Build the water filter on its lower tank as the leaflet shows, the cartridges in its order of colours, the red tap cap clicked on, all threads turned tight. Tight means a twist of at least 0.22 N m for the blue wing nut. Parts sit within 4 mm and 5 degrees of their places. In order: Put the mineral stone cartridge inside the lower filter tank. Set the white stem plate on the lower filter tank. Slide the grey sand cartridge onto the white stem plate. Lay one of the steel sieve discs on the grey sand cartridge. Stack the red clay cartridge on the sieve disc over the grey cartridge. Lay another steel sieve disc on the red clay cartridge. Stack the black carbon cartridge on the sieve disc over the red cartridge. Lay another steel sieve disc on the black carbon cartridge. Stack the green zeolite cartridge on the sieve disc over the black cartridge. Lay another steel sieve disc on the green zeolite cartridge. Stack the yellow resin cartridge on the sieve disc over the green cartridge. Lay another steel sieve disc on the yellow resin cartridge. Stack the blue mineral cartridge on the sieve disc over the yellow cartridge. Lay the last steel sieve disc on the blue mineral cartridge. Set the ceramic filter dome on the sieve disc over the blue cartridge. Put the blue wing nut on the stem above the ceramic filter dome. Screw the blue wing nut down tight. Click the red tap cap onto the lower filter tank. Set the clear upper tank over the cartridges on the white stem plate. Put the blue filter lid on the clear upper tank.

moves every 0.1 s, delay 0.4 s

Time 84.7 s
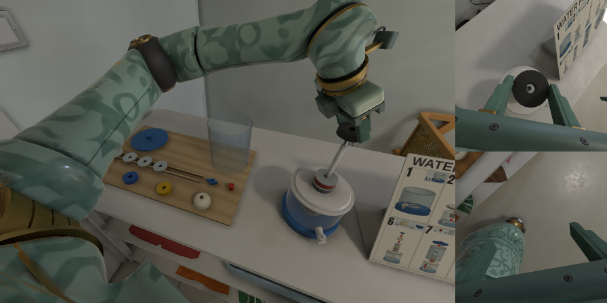C542 R609657216500600500572500431110e613564155 L565562331555582512520500402051e467532340 E536542

L500529500
L499536500
L499540500
L499539500
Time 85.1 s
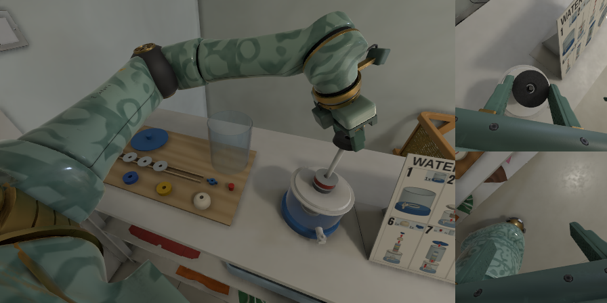C542 R609657216500600500572500431110e613564155 L566569331555582512520500402051e466537340 E536542

L499536499
L500525499
L500516499
L499507500
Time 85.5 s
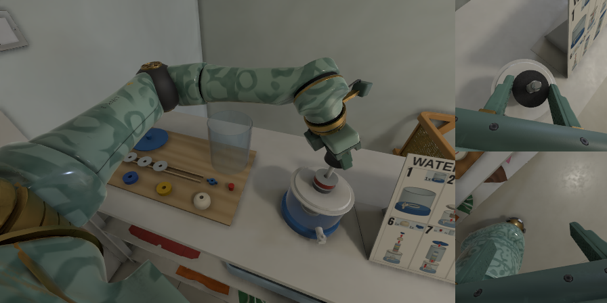C542 R609657216500600500572500431110e613564155 L566586331555583512520500402051e466547341 E536542

hold
hold
hold
L500500500500500500514
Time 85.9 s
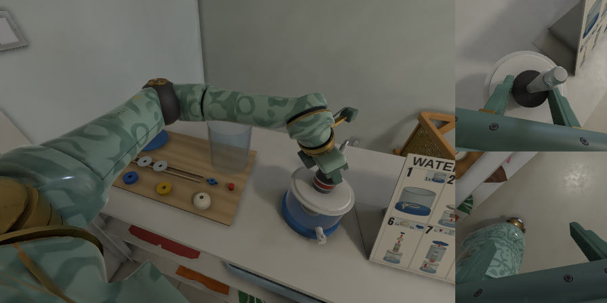C542 R609657216500600500572500431110e613564155 L566595331555583512520500402051e465551341 E536542

hold
hold
hold
L493492499
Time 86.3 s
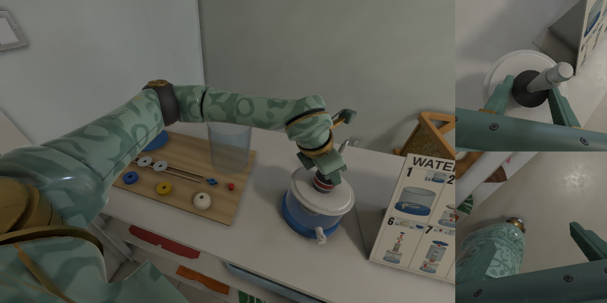C542 R609657216500600500572500431110e613564155 L565596331555582512520500402055e465551341 E536542

L482479497
L467477499500501500500
L453487503500504500500
L443500507500506501500
L439511509499507501500
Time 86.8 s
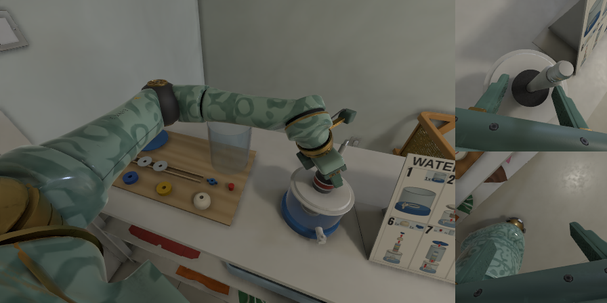C542 R609657216500600500572500431110e613564155 L564595331555582512520500402065e464551341 E536542

L437516509499507500500
L436517510500507500500
L436517510500507501500
L437517510500507501500
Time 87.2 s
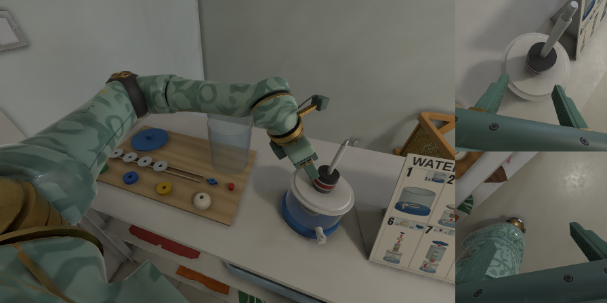C542 R609657216500600500572500431110e613564155 L546589332556582509515501401065e445548342 E536542

L437517510499507500500
L436517511499507500500
L436517512500507501500
L438517513500507501500
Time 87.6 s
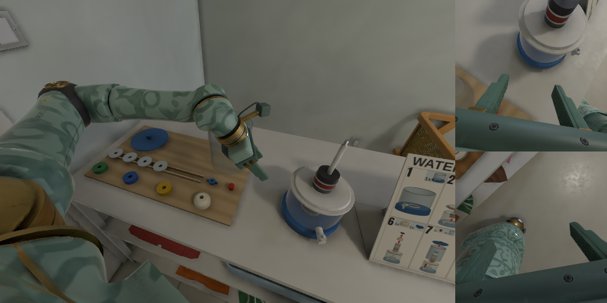C542 R609657216500600500572500431110e613564155 L519596336557582504505501400065e416550334 E536542

L439518516500507501500e473491469
L440518519500507501500e480495475
L441518523500507501500e487497482
L443517528500507500500e494500492
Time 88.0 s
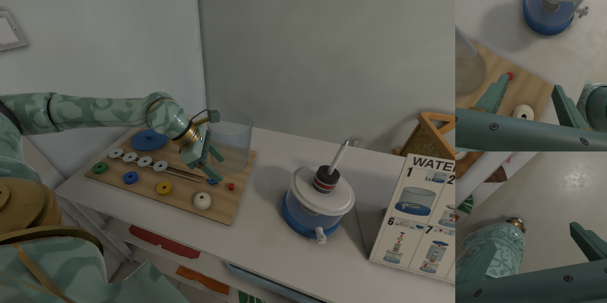C542 R609657216500600500572500431110e613564155 L492603341557582497495500400065e394547318 E536542

L446518532500508500500
L450519534500508501500
L452519538500507501500
L453518541501507501500
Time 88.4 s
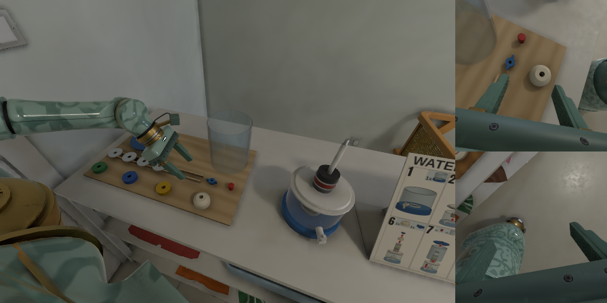C542 R609657216500600500572500431110e613563154 L465610348556583491485500401065e384543307 E536542

L458517540501507501500
L465515536500506501500
L477511526500504501500
L491505511
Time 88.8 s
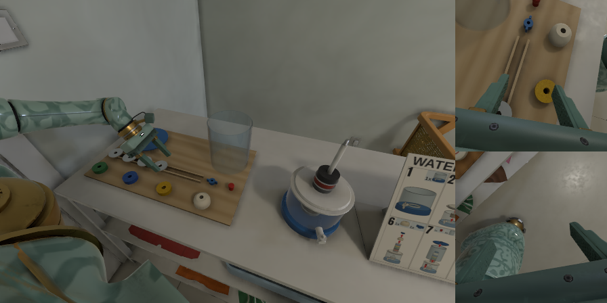C542 R609657216500600500572500431110e613563155 L442618363555582485474500403065e387545310 E536542

hold
hold
L500500500500501501500
hold
